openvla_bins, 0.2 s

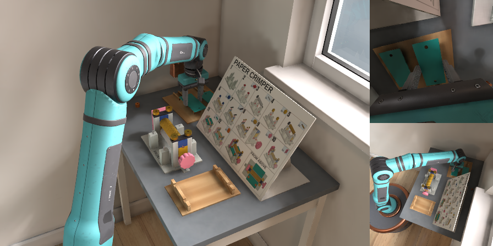R 31 -90 1549, -1 80 60, -86 29 -41, 55. Camera 903, 0 -80 -60

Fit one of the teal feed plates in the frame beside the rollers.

122 126 87 116 119 147 104
